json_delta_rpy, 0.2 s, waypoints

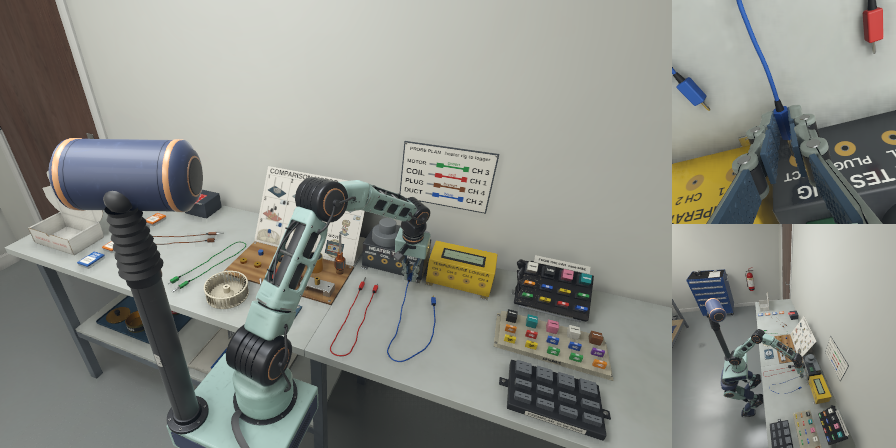R 603 -209 62, 22 0 -97, 0 100 0, 12. Base. Camera -459 -379 909, 79 32 -53, 38 -92 0

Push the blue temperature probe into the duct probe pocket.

{"arm": {"position": {"x": 9.0, "y": 2.9, "z": -2.0}, "grip": 0.00}}
